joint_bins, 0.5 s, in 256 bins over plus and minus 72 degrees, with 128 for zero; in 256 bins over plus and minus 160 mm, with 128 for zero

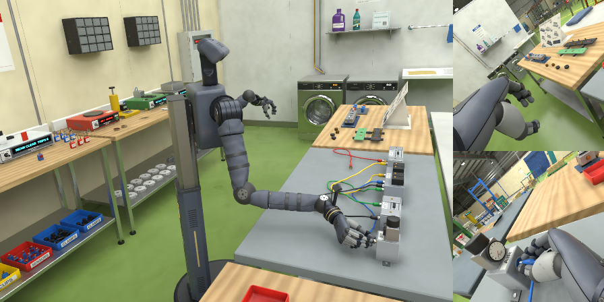R joints -1 21 26 79 -55 -56 162, 412 -705 55, 68 -67 -31, -70 -71 0, 6, tips 18 35 126, 21 56 126, 4 56 125, -10 41 66, -22 39 59. L joints 4 44 8 133 13 -89 45, 487 410 244, 33 14 -93, -81 -47 -35, 33, tips 15 -23 124, 23 -71 125, 6 -70 126, -10 -40 66, -21 -39 59. Torso joints 790. Base. Camera -266 -1623 778, 21 92 -33, 97 -24 -8

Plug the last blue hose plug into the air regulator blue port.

118 123 131 141 128 126 126 0 129 136 124 128 125 127 128 126 126 128 128 128 128 128 128 127 128 129 129 128 128 128 86 128 128 128 128 128 128 128 128 128 128 128 128 128 128 128 128 128 128 128
